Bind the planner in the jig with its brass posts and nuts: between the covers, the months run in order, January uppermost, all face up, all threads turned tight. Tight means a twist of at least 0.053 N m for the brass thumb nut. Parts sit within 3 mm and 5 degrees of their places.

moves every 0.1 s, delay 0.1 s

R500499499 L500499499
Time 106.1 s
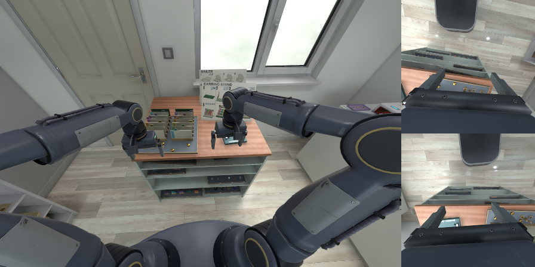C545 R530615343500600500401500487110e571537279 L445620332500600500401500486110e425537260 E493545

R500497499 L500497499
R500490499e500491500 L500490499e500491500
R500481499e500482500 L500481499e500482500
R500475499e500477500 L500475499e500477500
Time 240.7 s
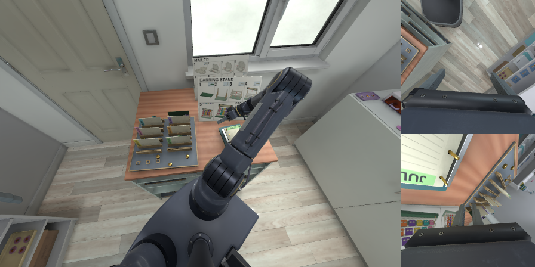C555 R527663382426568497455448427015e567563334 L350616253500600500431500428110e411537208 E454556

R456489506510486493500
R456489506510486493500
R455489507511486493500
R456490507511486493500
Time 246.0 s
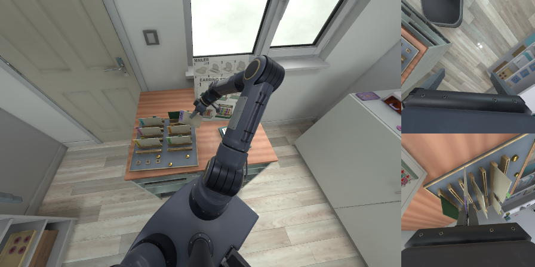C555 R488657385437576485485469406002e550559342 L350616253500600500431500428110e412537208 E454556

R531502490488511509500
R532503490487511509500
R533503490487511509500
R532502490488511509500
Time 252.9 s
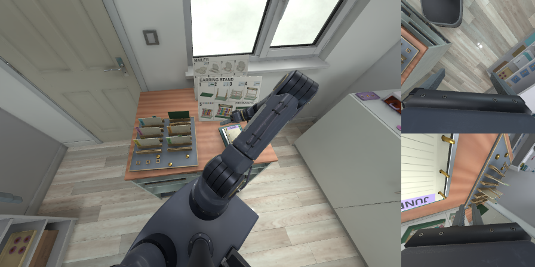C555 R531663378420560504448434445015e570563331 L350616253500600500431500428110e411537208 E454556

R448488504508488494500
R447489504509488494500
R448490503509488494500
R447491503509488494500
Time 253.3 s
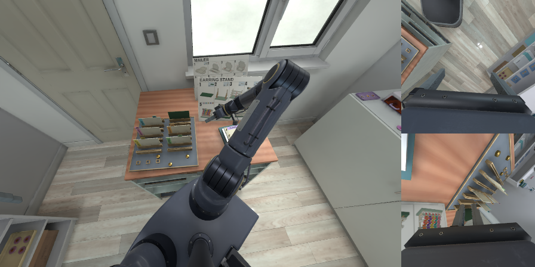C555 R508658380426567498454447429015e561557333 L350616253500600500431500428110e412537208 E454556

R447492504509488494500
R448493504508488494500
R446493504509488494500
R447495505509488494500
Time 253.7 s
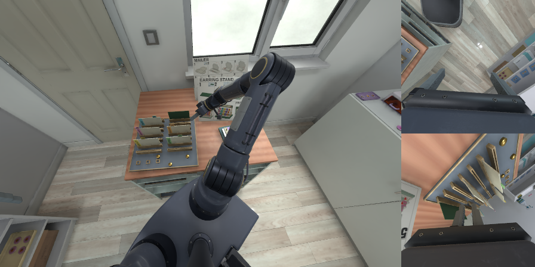C555 R488655381432573494463459417015e551555338 L350616253500600500431500428110e412537208 E454556

R447495505509488494500
R447495504509488494500
R447495504509488494500
R446495504509488494500
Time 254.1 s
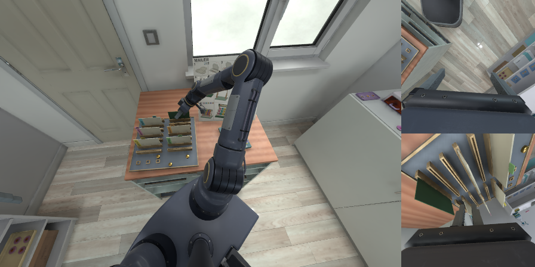C555 R463653384441580493478475406015e538555343 L350616253500600500431500428110e412537208 E454556

R447495505509488494500
R446495505509488494500
R447496505509488494500
R450496505509488494500
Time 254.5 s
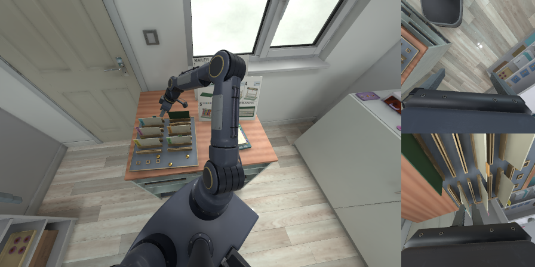C555 R440651386450586493494488401015e520558348 L350616252500600500431500428110e412537208 E454556

R456500504508490495500
R470506503505493496500
R482511501503496498500
R493512501
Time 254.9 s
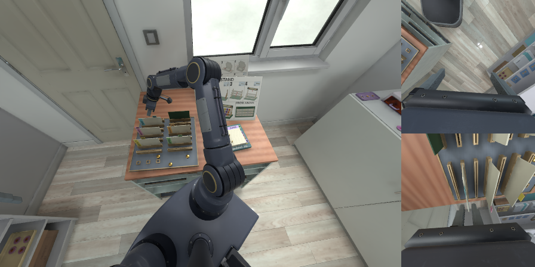C555 R422652388457590495508499400015e503563349 L351616252500600500431500428110e412537208 E454556

R499510500
hold
hold
hold
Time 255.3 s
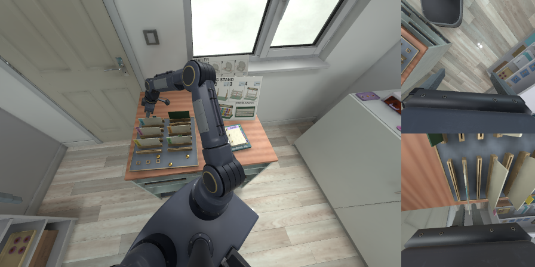C555 R420656388458591496509500400015e501566350 L351616252500600500431500428110e412537208 E454556

hold
hold
R502499499
hold
hold
R501499500
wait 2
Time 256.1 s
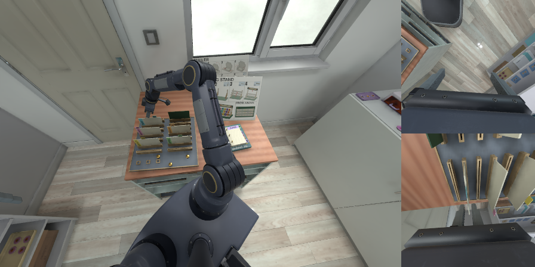C555 R420656388458590496509500400015e501566350 L351616252500600500431500428110e412537208 E454556

R501506499
R501513499
R501523500
R500528500
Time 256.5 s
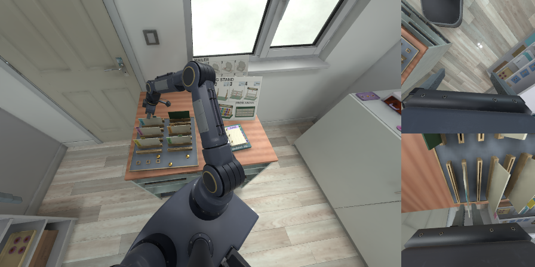C555 R420660388458590496509500400015e501567351 L351616252500600500431500428110e412537208 E454556

R501526500
R501517500501500500500
R501508500
hold
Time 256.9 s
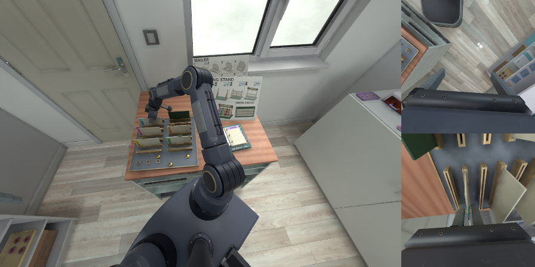C555 R420669388458591496509500400015e499572354 L351616252500600500431500428110e412537207 E454556

hold
hold
R501499499500500500484
hold
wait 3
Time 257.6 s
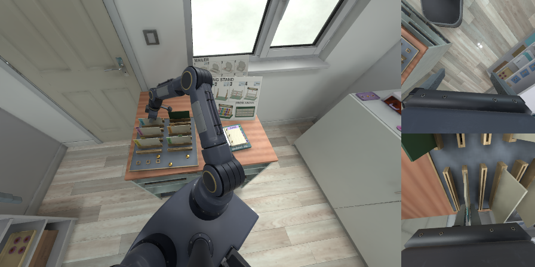C555 R420670388458591496509500400003e499573354 L351616252500600500431500428110e412537208 E454556

hold
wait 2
R500494499
R500486499
R501473499
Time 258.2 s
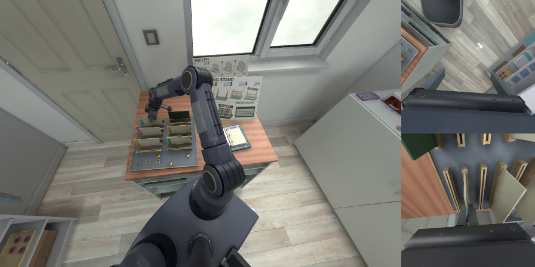C555 R420668388458591496509500400002e499572354 L351616252500600500431500428110e412537208 E454556

R505465500499501501500
R515468500496503503500
R528478501492506505500
R539488502489509507500
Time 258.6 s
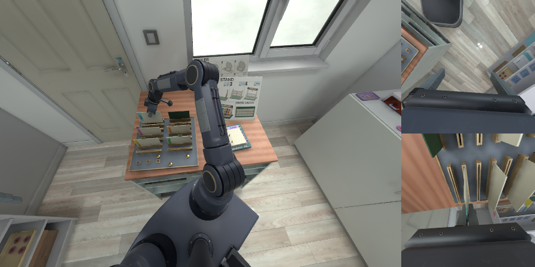C555 R424656389455589495506497400002e504566351 L351616252500600500431500428110e412537208 E454556

R545495503488511509500
R547498503488511509500
R547498503488511509500
R546497503488511509500
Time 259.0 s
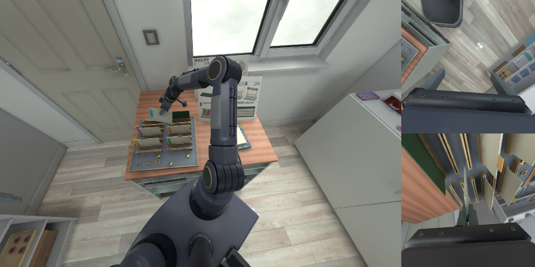C555 R442654390443582488492480402002e522564352 L350616252500600500431500428110e412537208 E454556

R546497503487511509500
R547497503487511509500
R547498503487511509500
R548498503487511509500
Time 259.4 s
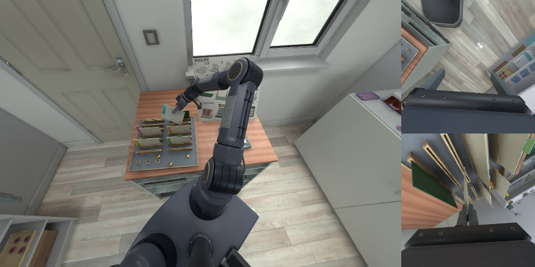C555 R462653392431571484480461410002e539565351 L350616252500600500431500428110e412537208 E454556

R547497503488511509500
R547497504488512509500
R548497504487512509500
R547497504487511509500
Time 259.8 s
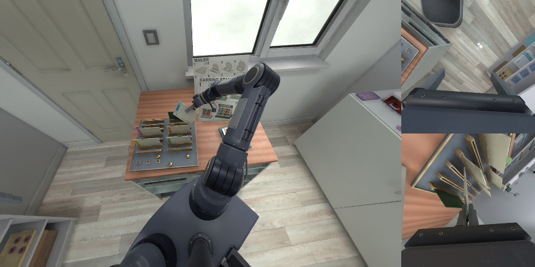C555 R481652394420558485472442423002e552568348 L350616252500600500431500428110e412537208 E454556

R548498504488511509500
R547498502488511509500
R546499499488511508500
R546501495488511508500
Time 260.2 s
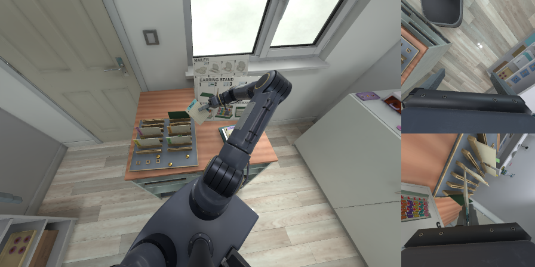C555 R501652396411545490469426441002e563572345 L350616253500600500431500428110e412537208 E454556

R545502492489510508500
R545504487489510509500
R544506483489510508500
R544508479489510508500
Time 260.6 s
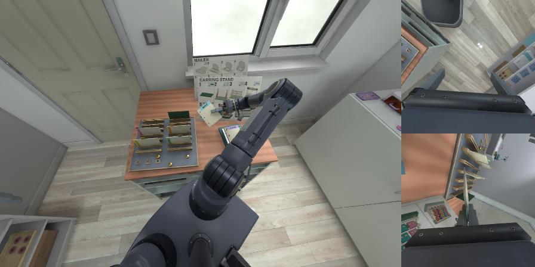C555 R521653392406533497471414459002e572577340 L350616253500600500431500428110e412537208 E454556

R542509476490509508500
R543511473490509507500
R542511472490509507500
R542511471490509507500
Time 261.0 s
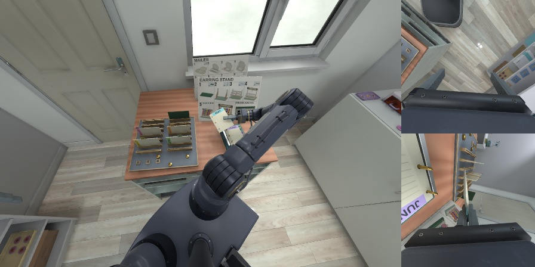C555 R539658382403523507476406477002e581581334 L350616253500600500431500428110e411537208 E454556

R542512470490509508500
R537511474491508507500
R531512479493507505500
R520513486496504503500
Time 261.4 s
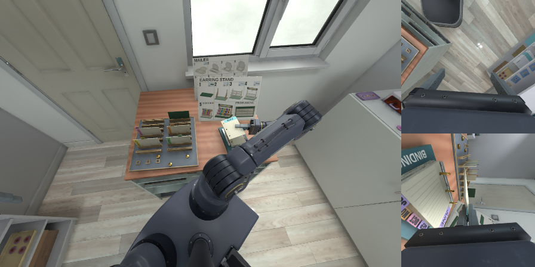C555 R554662372402515515484402491002e589588327 L350616253500600500431500428110e411538208 E454556

R510514492498502502500
R504510497
R501506499
R499503499
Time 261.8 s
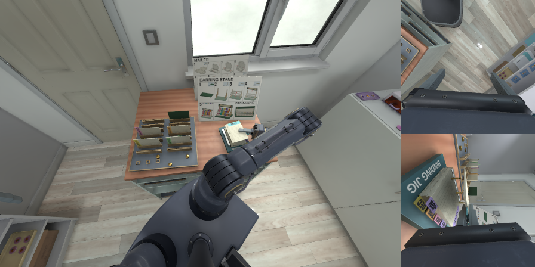C555 R560668368403512519487401496002e592594324 L350616253500600500431500428110e411538208 E454556

R499501499
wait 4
R499499499
hold
hold
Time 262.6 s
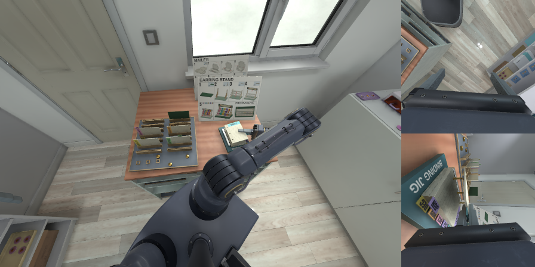C555 R560669369403513519486401496002e592595325 L350616253500600500431500428110e411537208 E454556

hold
R500501499
R500504499499500500500
R500506499
R500507499500500499500
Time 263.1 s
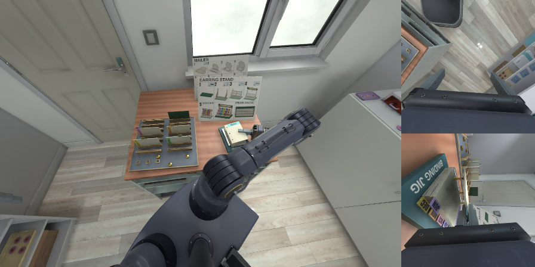C555 R560669369403513519487401496002e592595325 L350616253500600500431500428110e411537208 E454556

R499507499502500495500
R499506499502500491500
R499504498502500490500
R500501498502500492500
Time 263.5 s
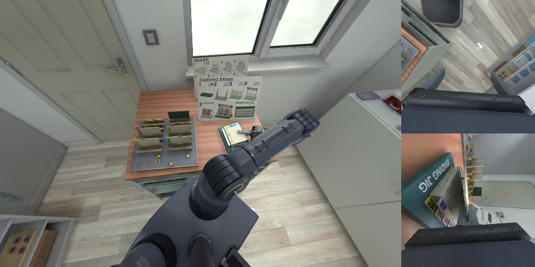C555 R559673369404519519480402495002e592595325 L350616253500600500431500428110e411537208 E454556

R500500499
hold
hold
hold
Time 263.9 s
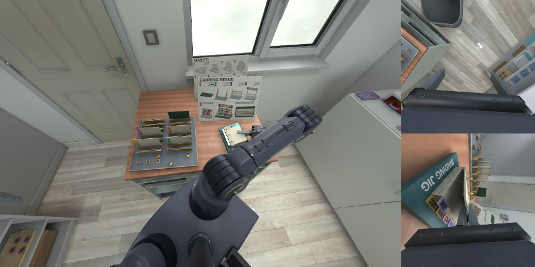C555 R559673368405525519473404493002e591591325 L350616253500600500431500428110e411538208 E454556

R500499499500500500513
hold
hold
hold
hold
